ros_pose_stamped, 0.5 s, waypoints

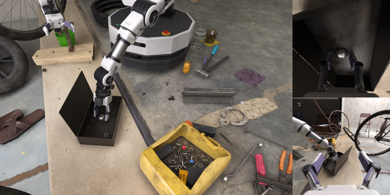R 552 -226 354, 63 78 -7, 78 -62 7, 96. L 678 -3 23, 22 -10 -97, -2 99 -11, 47. Camera 1151 399 713, -68 -25 -69, -36 93 2
right_pose: {position: {x: 0.5517, y: -0.2265, z: 0.3539}, orientation: {x: -0.648, y: -0.339, z: -0.625, w: 0.272}}
right_gripper: {position: 0.0960}
left_pose: {position: {x: 0.6776, y: -0.0033, z: 0.0227}, orientation: {x: -0.016, y: 0.992, z: -0.052, w: 0.111}}
left_gripper: {position: 0.0469}

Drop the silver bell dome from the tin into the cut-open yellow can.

right_pose: {position: {x: 0.5517, y: -0.2264, z: 0.3537}, orientation: {x: -0.648, y: -0.340, z: -0.625, w: 0.271}}
left_pose: {position: {x: 0.6759, y: -0.0020, z: 0.0143}, orientation: {x: -0.030, y: 0.992, z: -0.057, w: 0.105}}
